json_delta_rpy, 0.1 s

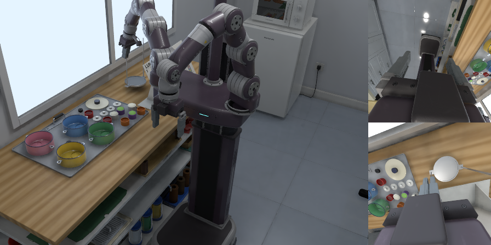R -239 -649 239, 1 -24 -97, -100 4 -2, 6. L 407 56 388, 0 0 -100, 0 -100 0, 94. Base. Camera 1352 652 1174, -72 -41 -56, -51 86 4

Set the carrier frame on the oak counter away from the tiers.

{"right": {"position": {"x": 12.0, "y": 4.8, "z": 8.4}, "rotation": {"roll": 0.0, "pitch": 0.1, "yaw": 1.4}, "grip": 0.00}}
